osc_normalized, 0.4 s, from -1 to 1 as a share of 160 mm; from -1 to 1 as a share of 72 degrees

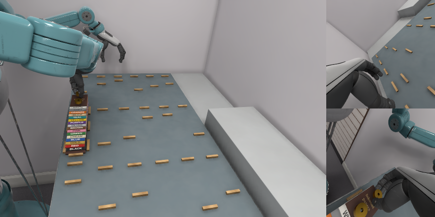R 336 169 84, 0 0 -100, -35 94 -1, 18, tips 14 31 124, 24 64 125, 6 64 124. L 473 459 104, 0 0 -100, -100 0 0, 66, tips 15 -7 124, 21 -87 126, 4 -87 125. Base. Camera 413 -629 512, 26 81 -52, 97 -24 10

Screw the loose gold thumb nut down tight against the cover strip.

[-0.005, 0.002, -0.001, 0.000, -0.002, -0.443, 0.94, 0.000, 0.016, 0.001, -0.002, -0.012, 0.001, 0.000, -0.007, 0.001, 0.000, 0.000, 0.000, 0.000, 0.000, 0.000, -0.36, 0.000, 0.000, 0.000, 0.000, 0.000, 0.000, 0.000, 0.000, 0.000, 0.000, 0.000, 0.000]
